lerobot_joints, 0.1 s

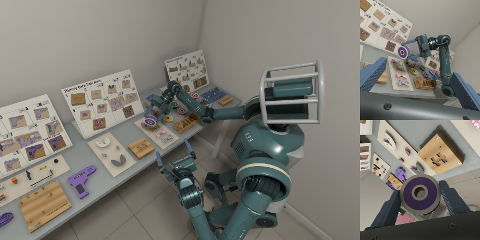R joints 55 7 -20 85 -130 94 98, 596 -38 188, 36 60 -72, -75 -28 -60, 65. L joints 12 38 22 135 -84 66 5, 400 202 302, 57 -82 -7, -74 -55 39, 110. Torso joints 326. Base. Camera 287 675 894, 16 -73 -67, -95 -30 11
{"right_j1.pos": 55.3, "right_j2.pos": 6.7, "right_j3.pos": -19.9, "right_j4.pos": 84.9, "right_j5.pos": -129.7, "right_j6.pos": 94.2, "right_j7.pos": 97.6, "right_grip.pos": 59, "left_j1.pos": 11.8, "left_j2.pos": 38.2, "left_j3.pos": 22.0, "left_j4.pos": 134.7, "left_j5.pos": -83.7, "left_j6.pos": 65.8, "left_j7.pos": 5.4, "left_grip.pos": 100, "t1.pos": 326.1, "forward.pos": 0.0, "left.pos": 0.0, "turn_left.pos": 0.0}

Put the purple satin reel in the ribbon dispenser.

{"right_j1.pos": 55.2, "right_j2.pos": 6.8, "right_j3.pos": -19.8, "right_j4.pos": 85.0, "right_j5.pos": -129.5, "right_j6.pos": 94.2, "right_j7.pos": 97.5, "right_grip.pos": 55, "left_j1.pos": 11.9, "left_j2.pos": 38.2, "left_j3.pos": 21.9, "left_j4.pos": 134.8, "left_j5.pos": -83.9, "left_j6.pos": 65.7, "left_j7.pos": 5.6, "left_grip.pos": 100, "t1.pos": 326.1, "forward.pos": -9.7, "left.pos": -24.0, "turn_left.pos": -2.6}
